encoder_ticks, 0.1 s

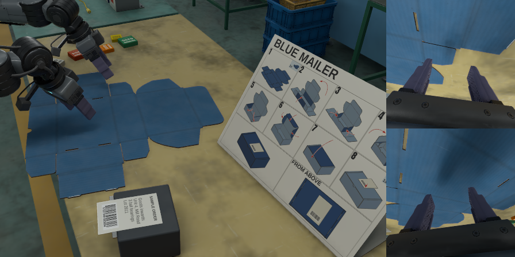R joints 16 -10 -7 79 -23 -73 -10, 578 -34 916, 34 30 -89, -66 75 0, 63. L joints 24 5 -14 71 -14 -67 31, 652 181 909, 45 -2 -89, -5 100 -5, 66. Torso joints 557. Base. Camera 691 -920 1489, 16 78 -60, 98 -20 0
2229,1932,1972,2951,1785,1222,1929,63,2324,2106,1892,2860,1889,1291,2400,66,557,0,0,2048

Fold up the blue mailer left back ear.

2271,1936,1979,2845,1741,1278,1896,94,2396,2090,1892,2691,1904,1391,2384,39,557,0,0,2048
